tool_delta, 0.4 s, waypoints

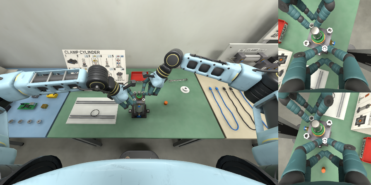R 43 427 307, -44 89 -12, -26 0 97, 7, tips 19 -11 130, 19 12 131, -19 5 129, -19 -5 128. L -42 429 251, 44 89 12, 27 0 -96, 7, tips 19 12 130, 19 -12 130, -19 -5 128, -19 6 128. Base. Head 0 54. Camera 616, 0 81 58, 100 0 0

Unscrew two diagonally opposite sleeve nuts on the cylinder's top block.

R507516503546500410493t500512495i500480490m500486492r500514493 L506515502546500410493t500486493i500521489m500515491r500484491 B500500500
